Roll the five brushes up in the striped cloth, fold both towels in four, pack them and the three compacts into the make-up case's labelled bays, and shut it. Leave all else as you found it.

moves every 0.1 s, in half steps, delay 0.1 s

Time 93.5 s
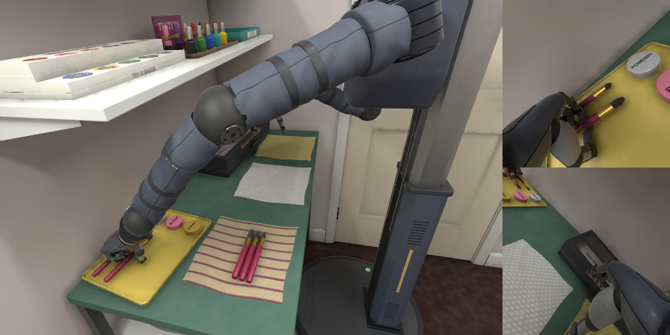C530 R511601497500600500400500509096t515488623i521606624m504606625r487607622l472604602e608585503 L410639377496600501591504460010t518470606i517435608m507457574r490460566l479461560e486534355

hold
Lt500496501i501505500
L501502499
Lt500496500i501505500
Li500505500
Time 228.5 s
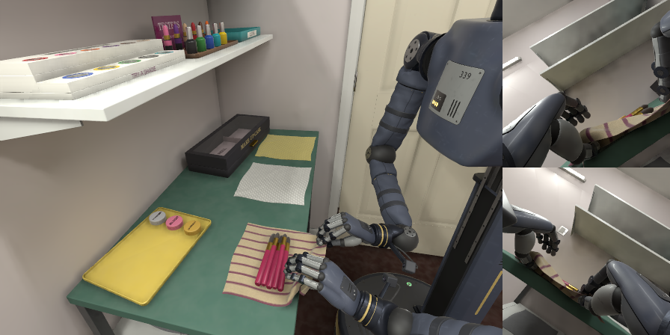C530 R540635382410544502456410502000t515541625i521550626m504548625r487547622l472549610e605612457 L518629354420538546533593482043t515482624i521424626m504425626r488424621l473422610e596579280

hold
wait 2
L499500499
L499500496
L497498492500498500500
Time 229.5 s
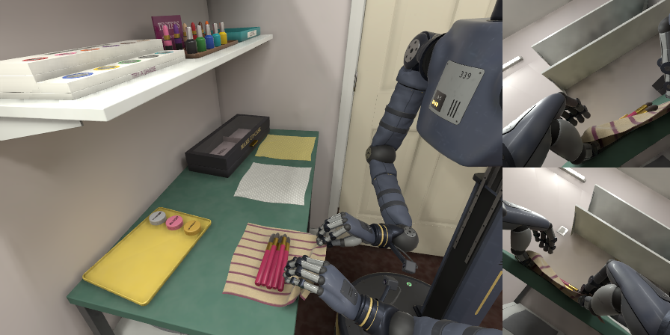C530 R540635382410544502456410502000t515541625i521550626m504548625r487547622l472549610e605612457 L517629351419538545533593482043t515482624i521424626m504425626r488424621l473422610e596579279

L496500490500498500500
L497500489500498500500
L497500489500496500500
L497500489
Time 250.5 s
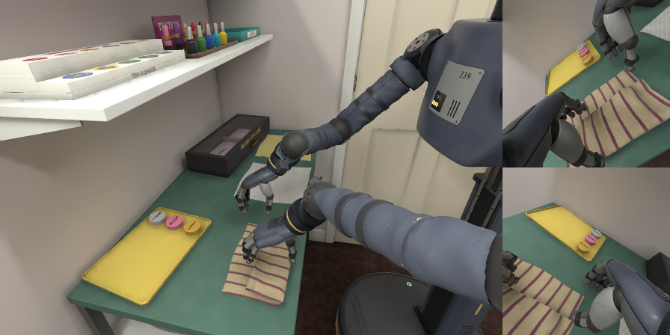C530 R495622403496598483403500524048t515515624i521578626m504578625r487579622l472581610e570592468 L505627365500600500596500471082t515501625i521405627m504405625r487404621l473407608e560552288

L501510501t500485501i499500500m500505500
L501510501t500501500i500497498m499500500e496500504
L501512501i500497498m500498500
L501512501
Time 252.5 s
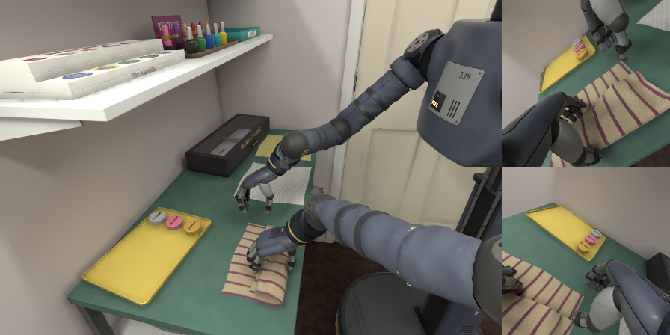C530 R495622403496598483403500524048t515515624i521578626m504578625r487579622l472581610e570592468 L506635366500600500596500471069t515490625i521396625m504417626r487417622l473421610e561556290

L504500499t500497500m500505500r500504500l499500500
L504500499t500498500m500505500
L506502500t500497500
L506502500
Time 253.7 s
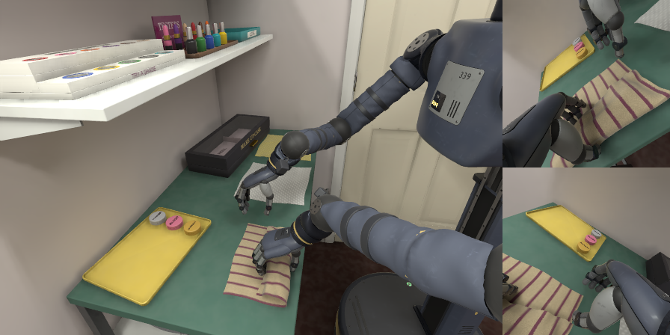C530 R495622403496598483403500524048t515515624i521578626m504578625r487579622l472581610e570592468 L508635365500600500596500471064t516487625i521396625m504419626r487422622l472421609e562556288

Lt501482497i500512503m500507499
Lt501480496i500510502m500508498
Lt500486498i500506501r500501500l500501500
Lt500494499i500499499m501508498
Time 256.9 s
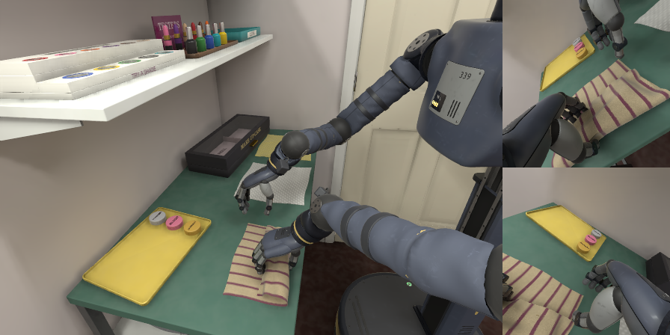C530 R495622403496598483403500524048t515515624i521578626m504578625r487579622l472581610e570592468 L508634365500600500596500471049t517479624i521412627m504418627r487419622l473418609e562556288

hold
Lt499487497i500502500r500501500
Lt499493499i500498500m501512498l500501500
Lt498498500i500495499m500510498
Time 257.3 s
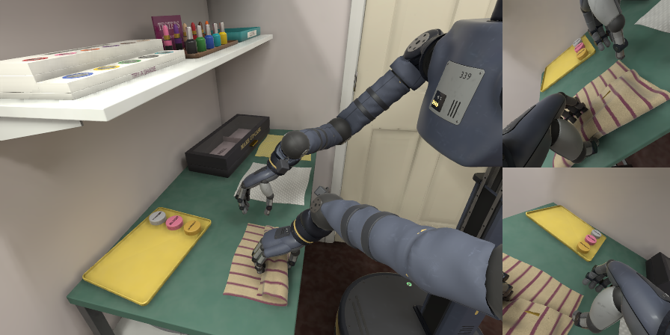C530 R496622403496598483403500524048t515515624i521578626m504578625r487579622l472581610e570592468 L508634365499600500596501471046t517477623i521412627m504419626r487419622l473418609e562556288

Lr500501500
hold
hold
Lt499492499i500501501m501510499
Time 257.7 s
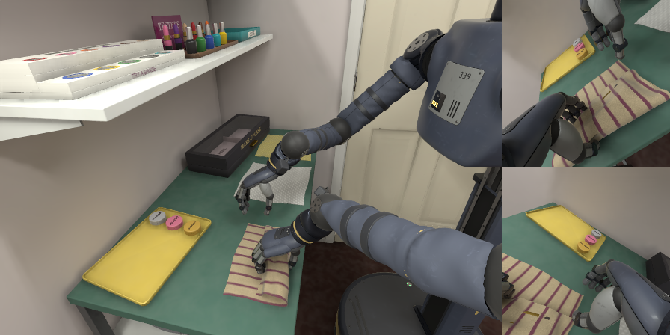C530 R495622403496598483403500524048t515515624i521578626m504578625r487579622l472581610e570593468 L508634365500600500596500471052t517480624i521408626m503419626r487420622l473419609e562556288

hold
Lt499489498i500503500
hold
Lt499487498i500503500m501511498
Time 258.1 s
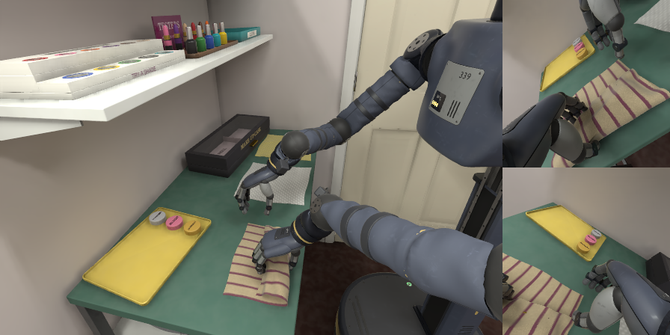C530 R495622403496598483403500524048t515515624i521578626m504578625r487579622l472581610e570592468 L508634365500600500596500471052t517481624i521409626m503420627r487420622l473419609e562556288

Lt500486498
Lt500485497i500502500m501512497
hold
Lt500484496i500502500m501513497
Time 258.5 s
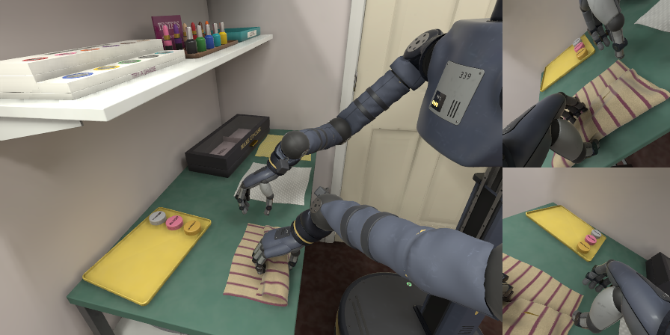C530 R495622403496598483403500524048t515515624i521578626m504578625r487579622l472581610e570592468 L508634365500600500596500471049t517479624i521412626m504419627r487420622l473419609e562556288

Lt500483496i500503500
L503506500
Lt499490498i500500501
Lt499496500i500497500m500511498r500501500l500501500
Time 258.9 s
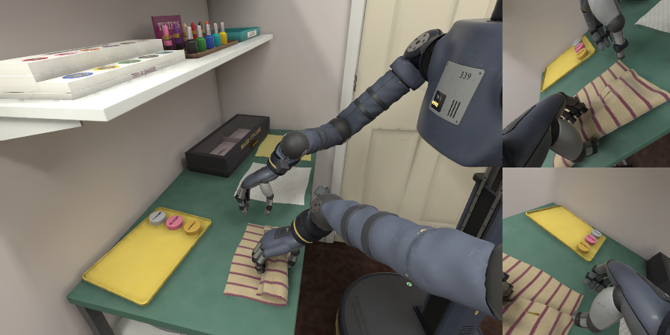C530 R496622403496598483403500524048t515515624i521578626m504578625r487579622l472581610e570592468 L508634365499600500596501471046t517477623i521413626m504419626r487420622l473419609e562556288

hold
hold
hold
hold
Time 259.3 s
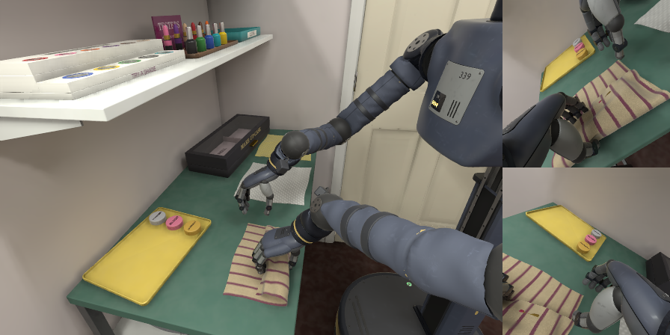C530 R495622403496598483403500524048t515515624i521578626m504578625r487579622l472581610e570593468 L508634365500600500596500471050t517480624i521410626m503420626r487421622l473419609e562556288

Lt499490498i500501500m501511498
Lt499489498
Lt499487498i500502500
hold
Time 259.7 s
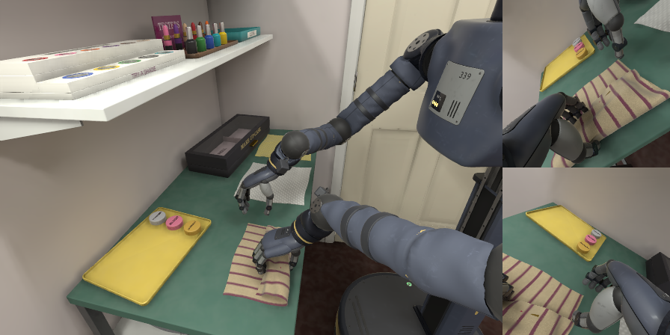C530 R495622403496598483403500524048t515515624i521578626m504578625r487579622l472581610e570592468 L509634365500600500596500471051t517481624i521410626m503420626r487421622l473419609e562556288

Lt499485497i500502500m501512498
hold
Lt499484497i500503501m501513498
R504500496t500492500i500509499m500509500r500509500l500509499 Lt499488498i500502500m501511498r500500499l500499500
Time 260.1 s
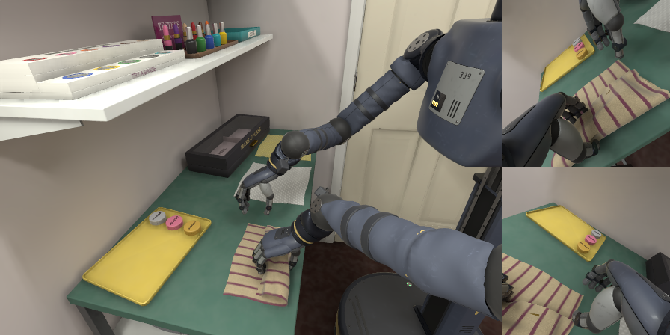C530 R495622403496598483403500524048t515515624i521578626m504578625r487579622l472581610e570592468 L509634365500600500596500471049t517480624i521412626m503419627r487420622l473419609e562556288

R511502489499498501500t500483500i500517499m500517500r500517500l500516497 L500502497501500499500t498500500i501500500m501503499r500495500l500495500
R517502483t500482500i500518500m500519500r500517500l500516496 Lt498513501i500498499m501494499r500491500l500490499
R520502483497498500500t500487500i500512500r500512500e506504503 L501502496504500499500t498516500i500498499m500492498r500490500l500494500
R521502482496496501500i500505500 Lt498516499m500491498
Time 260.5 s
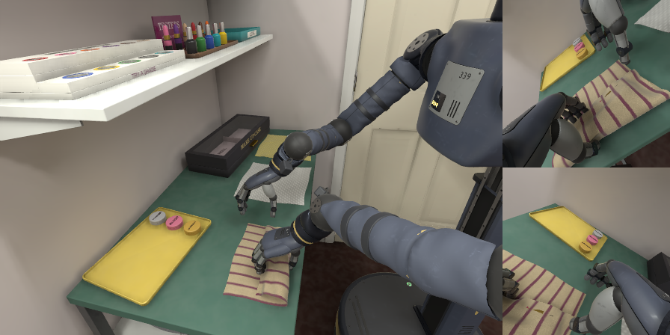C530 R497622401496598482403500523077t515501625i521593625m504593625r487593622l472595607e570593468 L508634365500600501596500471052t517482625i521412626m504418626r487416622l473414609e562556288

R520502483496496501500 L500496497503500500500t499508499m500495499l500499500
R520502480 L499496496504500499500t500503500m500499500l500497499
R520502477497498500500 L497496492507500499500
R518504476497498500500 L496498487508500497500t500499500
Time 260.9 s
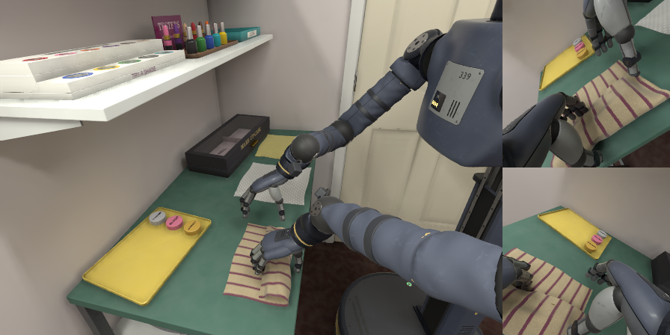C530 R502622397495598479402500521088t515495625i521598625m504599625r487598622l472598606e572595467 L509634364501600503596500471071t515497624i521411625m504410625r487410622l472410609e563555287

R520506477497498500500 L497500486508500497500t500499500
R520504477496498501500 L496498487507500499500
R520504477 L497498489507500499500
R518502476496500501500 L496498487508500497500
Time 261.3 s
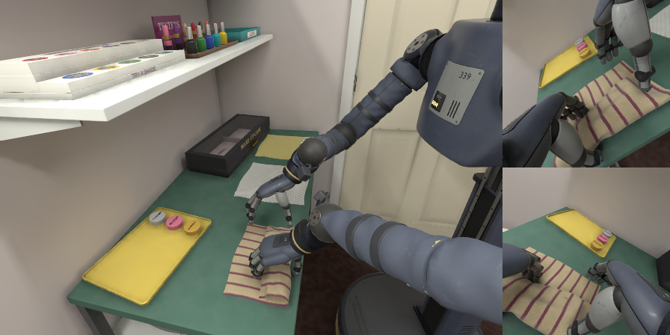C530 R506623391495597477402500520088t515495625i521598625m504599625r487599622l472598606e574596465 L508634361503600509596500471070t515496624i521411625m504411625r487410622l472408608e566554284

R518504476 L496500487508498497500
R514508483497498500500 L496500487508500497500
R507514490 L497502489508500497500
R503518494 L496502487508500497500
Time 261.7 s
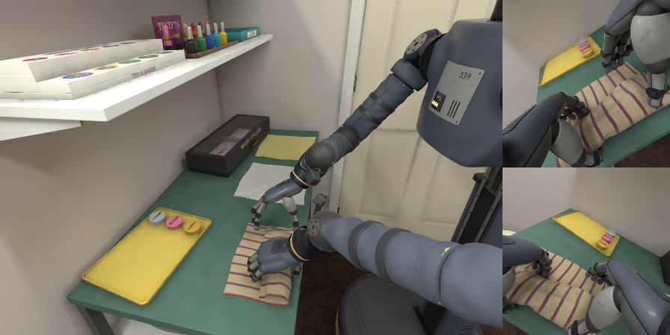C530 R509624387495597475402500519088t515495625i521598625m504599625r487599622l472598606e575598463 L507634359505599515596500471070t515496624i521411625m504411625r487410622l472408608e567553282

R503520494 L497502486508500497500
R503520494 L497500486508500497500
R500522494 L497502486510500499500
R500518497 L496502490507500499500
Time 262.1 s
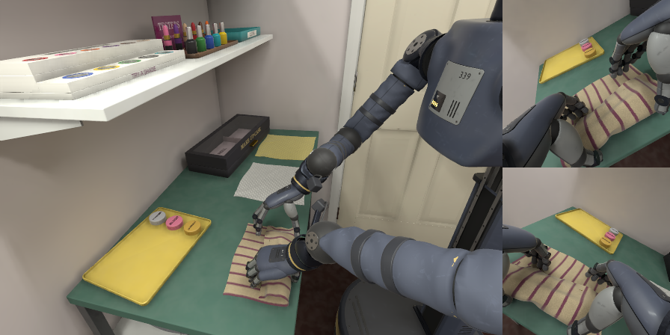C530 R510629385495597474402500519088t515495625i521598625m504599625r487599622l472598606e577599462 L506634356507597522596500471070t515496624i521411625m504411625r487410622l472408608e570552280

R501514499e500500503
R500512500
R499512501
R500512500
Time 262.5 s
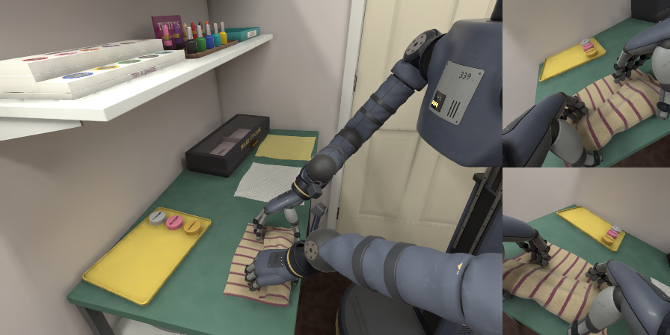C530 R510632385495597474402500519088t515495625i521598625m504599625r487599622l472598606e577599462 L506634355508597525596500471070t515496624i521411625m504411625r487410622l472408608e570551280

R500512500
R500508500
R501504501
hold
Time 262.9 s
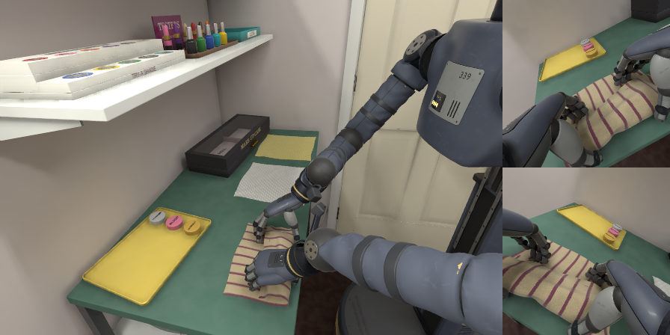C530 R510634385495597474402500519088t515495625i521598625m504599625r487599622l472598606e578600462 L506634355508597525596500471070t515496624i521411625m504411625r487410622l472408608e570551280

hold
Ri500499500m500498500l500499500 Lt500498500i500501500m500501500r500501500l500502501
R501500499t500509500i500491500m500490500r500492500l500492503 Lt500490500i500510500m500509500r500509500l500512501
R501500499500502500500t500511500i500488500m500487500r500489500l500489503 Lt500487500i500513500m500512500r500512500l500514501
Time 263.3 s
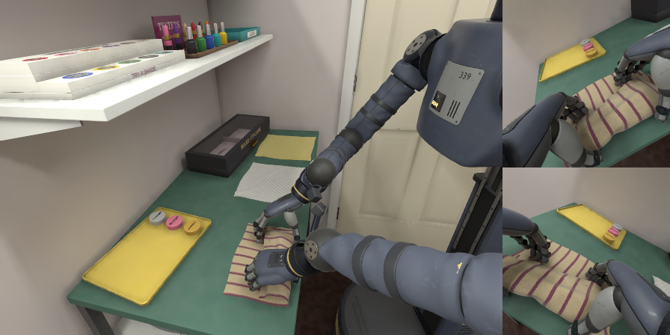C530 R510634385495597474402500519087t515495625i521597625m504598625r487598622l473597606e578600462 L506634355508597524596500471069t515495624i521411625m504411625r487410622l472409609e570551280

R504500499t500511500i500488500m500487501r500489500l500487502 Lt500488500i500512500m500512500r500512500l500511500
R504500499500502500500t500510499i500488500m500488500r500489500l499490500 L500500500500498500500t500496500i500501500m500501500r500506500l500502499
R504500499500502500500t500510500i500488500m500488500r500489500 Lt500489499i500505500m500500499r500504500l500501500
R503500500t500510500i500495500m500495500r500489500l499499499 Lt501482497i500509499m500502499
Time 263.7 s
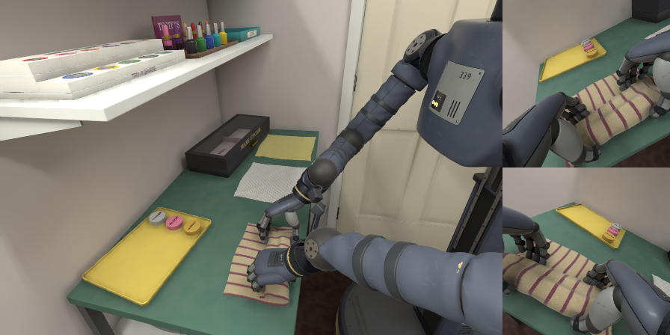C530 R511634384494597474402500520054t515511624i521579625m504580625r487582622l472579610e578600461 L506634355507597525596500472052t515486624i521419625m504420625r487423622l473422609e570551280

R503500500500502500500t500504500i500495500m500495500r500495500l500498500 Lt501482497i500510499
R503500500t500500499i500499500m500499500r500494500l500496500 Lt501483498i500510499m500505500r500502500l500502500
R504500499500502500500t500506499i500495499m500497499r500498499l500494500 Lt500488499i500509499r500503500l500503500
R504502499t500508499i500495499m500497499 Lt500494500i500505500m500504500
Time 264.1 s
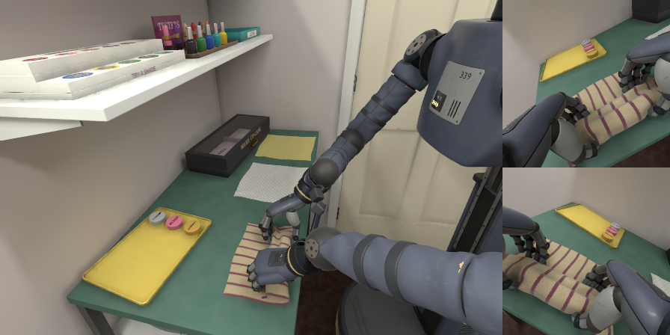C530 R511634384494596474402500521050t515512624i521577626m504577625r487576622l472576609e579600461 L506634355507597525596500472046t515481624i521422625m504420625r487425622l472423609e570551280

R503502500500502500500t500508500r500498499l500497500 L499506499500498500500r500502500l500502500
R503502500t500507500m500497500r500499500 Li500505500m500504500r500502500
R503502500501502499500t500507500i500495500
R503504497l501499500
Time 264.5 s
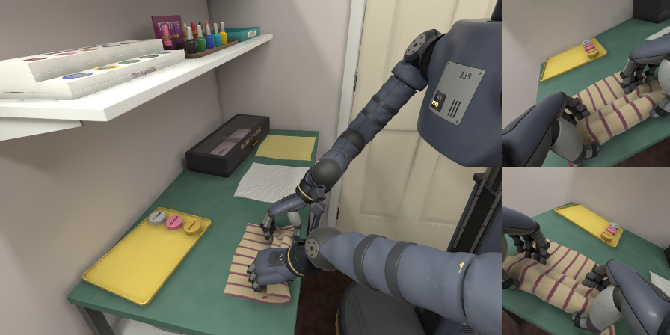C530 R512634384494597475403500523046t515515624i521576625m504575625r487576621l472572609e579601461 L506634355507597525596500473046t516483624i522422626m504421625r487428622l472426609e570551280

R503504497500502500500t500507500i500495500m500497500l500498500
R504504499i500494499
Rm500496499
Rt500508499
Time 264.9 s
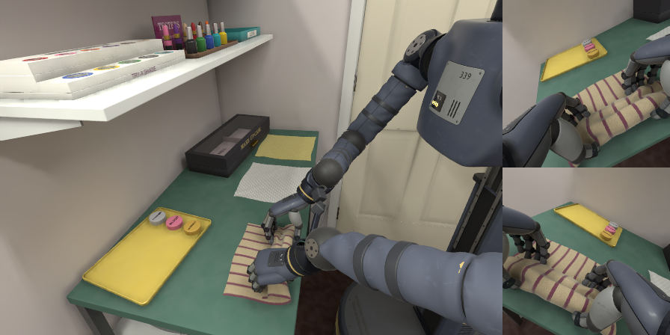C530 R513633384493596474403499524046t515515625i521575625m504576626r487576622l472571609e580601460 L506634355507597525596500473046t515483625i522423626m504421626r487429622l472426609e570551280

hold
hold
hold
hold
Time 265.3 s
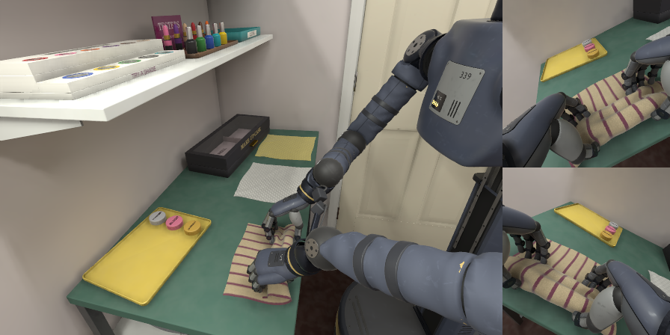C530 R513633384493596474403499524045t515515624i521574625m504575625r487576621l472571609e580601460 L506634355507597525596500473046t515483624i522423626m504421626r487429622l472426609e570551280

R499500499 L499500499
hold
Lt500492499i499505499l500502500
R499504501 L500504500
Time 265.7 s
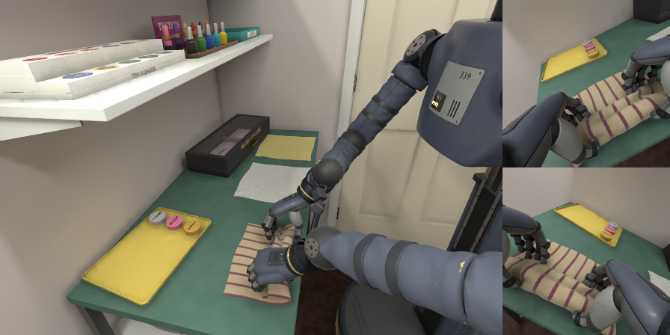C530 R513633384493596475403500524043t515516624i521573625m504575625r487576621l472571609e580601460 L506633355507597525596500473044t515482624i521424626m504422626r487429622l472426609e570551280

Ri500496500l501499500 Lm500504499r500501500
R500506500t500505500i500499500m501498500r500501500l500502500 L500506500t500495499i500502499m500502499r500498500l500498500
R500508500501502499500t500501500i500504500m500502500r500503500l500508500 L500508500t500501500i500498500m500499500r500494500l500493500
Rt500498500i500507500m500505500r500505500l500511500 Lt500504500i500496500m500497500r500490500l500491500
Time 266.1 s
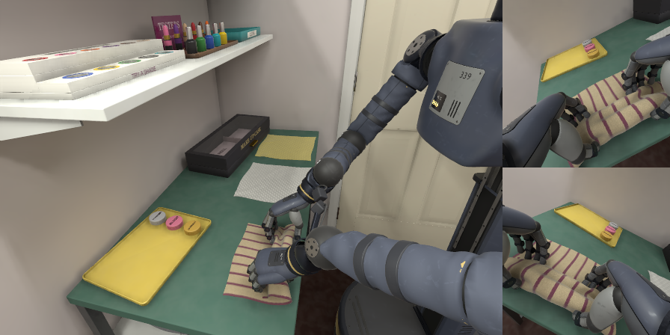C530 R513633384493596475403500524044t515515624i521574625m504575625r487576621l472571609e580601460 L506633355507597525596500473045t515483624i521424625m504422625r487428622l472427609e570551280

R497502500t500498500i500506500m500505500l501509500 L500502500i500496500l500492500
R499488501501500499500i500505500l500506500 L500488497t499503500
R500474503504500499500i500502500 L500474497496500501500i500499500
R500468506504500499500l500501500 L497466497494500503500t500501500
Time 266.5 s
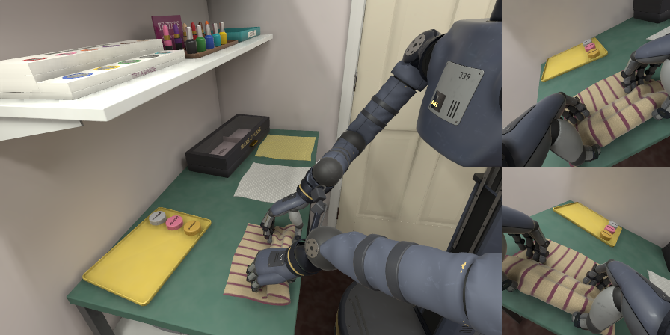C530 R513632384494597476403500524052t515513624i521581625m504581625r487581621l472582610e579601460 L506632355507597524596500473052t515487624i521420625m504420625r487419622l472418609e570551279

R499468507506500497500i500499500 L493468496493500501500
R496470510507500499500 L491470494493500501500t500499500
R493472510507500499500 L489474497493500501500
R485482518507500499500 L479484496493498501500
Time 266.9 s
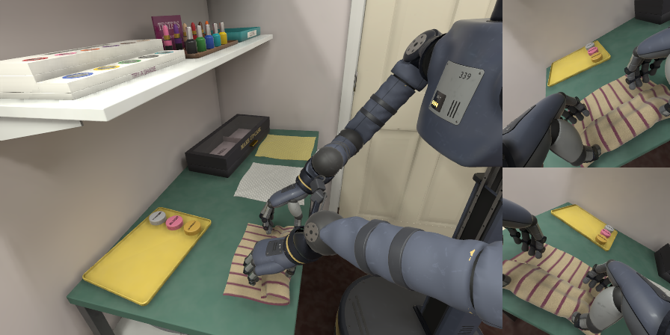C530 R512625386496598481403500525053t515513624i521580625m504581625r487581621l472583610e576599459 L504625354505598519596500473053t515487624i521419625m504420625r487419622l472417609e570547278

R476494527507500499500 L469492497493498501500
R468500533508500497500 L462498499493498501500
R468500533508500497500 L460500500493500501500
R469500531507500499500e482484516 L460500497492498503500
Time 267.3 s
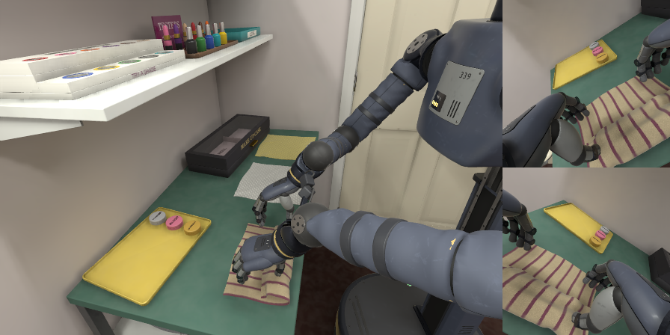C530 R507624392497599486403501524052t515513624i521580625m504581625r487581621l472583610e573597460 L497624353504599514597500474052t515487624i521419625m504420625r487419622l472417609e567547281

R470502530507500499500 L462502496492498503500
R473508524507500499500 L469506500494498503500e477498520
R477512517 L476514502496498501500
R480516511503500500500 L480516503
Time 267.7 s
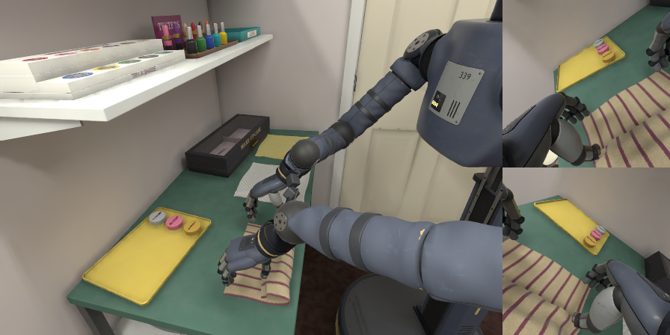C530 R501625398498600491403501524052t515513624i521580625m504581625r487581621l472583610e570594463 L490625353503600509597500475052t515487624i521419625m504420625r487419622l472417609e562547285

R480518511503500500500 L482518502497498500500
R480516511503500500500 L480516503496498501500
R480514511503500500500 L480516503
R487510507 L489510503
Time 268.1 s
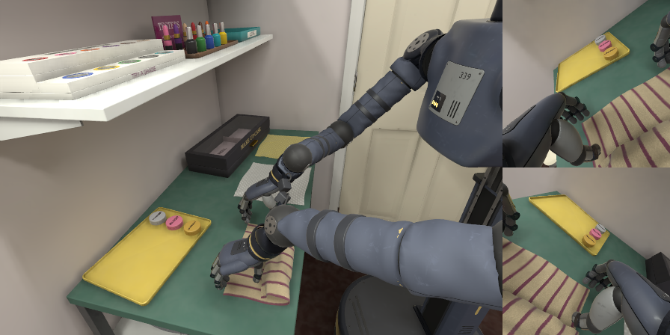C530 R497629400499600493403501524052t515513624i521580625m504581625r487581621l472583610e569593463 L486629353502600507597500476052t515487624i521419625m504420625r487419622l472417609e559548289

hold
hold
hold
hold
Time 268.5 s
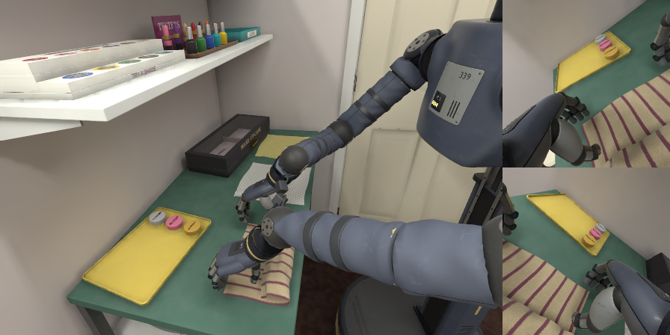C530 R496630401499600493403500524052t515513624i521580625m504581625r487581621l472583610e569593463 L485630353502600507597500476052t515487624i521419625m504420625r487419622l472417609e558549290

R501508499 L500508503
R500516497 L500516503
R501520496 L501520501
R501518496 L501518501
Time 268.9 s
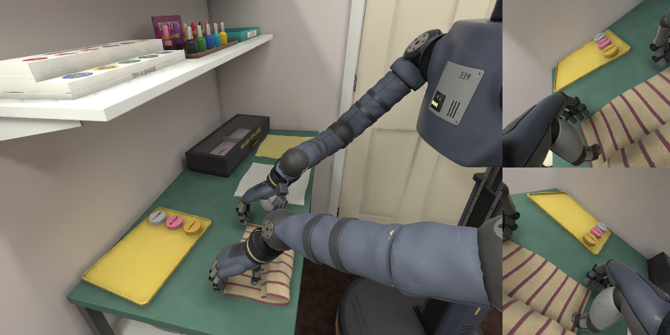C530 R496632400499600493403501524052t515513624i521580625m504581625r487581621l472583610e569593462 L485632353502600507597500477052t515487624i521419625m504420625r487419622l472417609e558550290

R500520497 L501518504
R501518499 L501518504
R501512499 L500512500
Rm500499500
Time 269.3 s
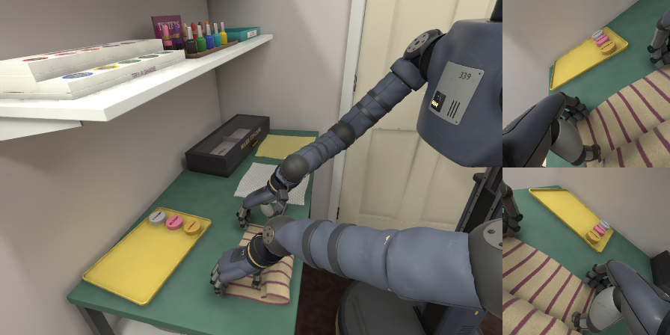C530 R496635400499600493403500524053t515513624i521580625m504581625r487581621l472583610e570594461 L485635354502600507597500476052t515487624i521419625m504420625r487419622l472417609e558553292

L501504499
hold
Lm500499501
L501506499
hold
R500506500 L501508499
L501510499m500498501
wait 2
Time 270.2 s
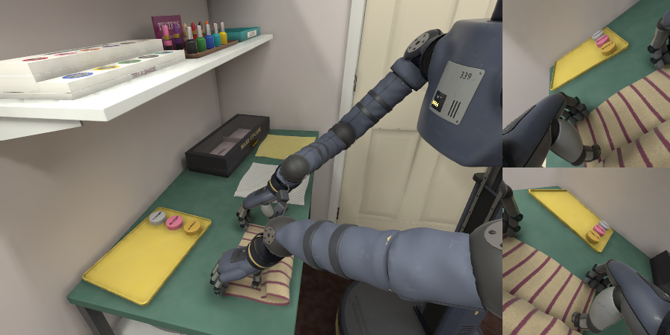C530 R496635400498600493403500525052t515513624i521580625m504580625r487581621l472583610e570594461 L485636354501600507597501477052t515487624i521419625m504420625r487419622l472417609e558553292

Rm501498501
Lm500497501
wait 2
R501506499t500505500i500495500m500494500r500495500l500496500 L503510500t500495500i500505500m500504501r500505500l500504500
R504506499 L504510499
R506506497t500505500i500495500r500495500 L507510499i500505500r500505500l500504500
R507506499t500504500i500496500m500500499r500495500l500496500 Lt500495500i500505500m500505500r500505500l500504500
R508506497t500504500i500496500r500495500 L511512497t500496500i500505500r500505500l500504500
